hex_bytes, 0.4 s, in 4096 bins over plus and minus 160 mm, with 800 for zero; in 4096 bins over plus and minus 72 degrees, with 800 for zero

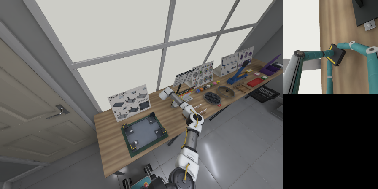R 300 907 829, 29 62 73, -23 78 -58, 26, tips 0 3 195, 25 11 199, -26 12 199. Base. Camera 965, 0 75 66, 100 0 0

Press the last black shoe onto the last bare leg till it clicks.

7AE9384147F68F28C1EFC800800800800800800800800800800800800
